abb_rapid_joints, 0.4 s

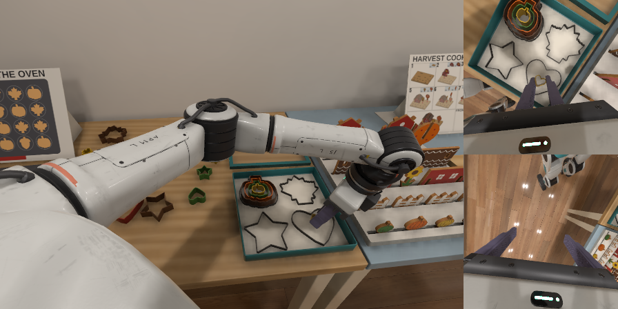R joints 155 77 -118 117 -61 115 -102, 300 -369 324, 0 0 -100, 56 83 0, 128. L joints 79 11 -87 70 -109 99 144, 529 103 43, 2 25 -97, 100 -7 0, 28. Torso joints 397. Base. Head 40 40. Camera 135 55 525, 58 49 -64, 65 -76 0
T_ROB_R: MoveAbsJ [155.0,77.4,-117.6,117.4,-60.6,115.5,-102.4], vmax, fine, tool0;
T_ROB_R: g_MoveTo 128.0;
T_ROB_L: MoveAbsJ [78.9,11.5,-87.1,70.0,-108.8,98.8,143.9], vmax, fine, tool0;
T_ROB_L: g_MoveTo 27.6;
Set_torso [396.8];
Set_base [0.0,0.0,0.0];
Set_head [40.2,40.1];

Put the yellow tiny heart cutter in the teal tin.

T_ROB_L: MoveAbsJ [77.6,11.1,-87.8,69.0,-109.8,97.2,143.7], vmax, fine, tool0;
T_ROB_L: g_MoveTo 19.7;
Set_head [40.1,40.1];
